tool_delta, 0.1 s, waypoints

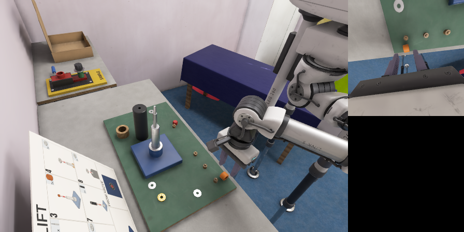R 192 527 358, -1 100 -1, -57 0 82, 38. Base. Camera 606, 3 67 74, 100 -4 0

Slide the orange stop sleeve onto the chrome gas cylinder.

R500501509500499500500 B500500500
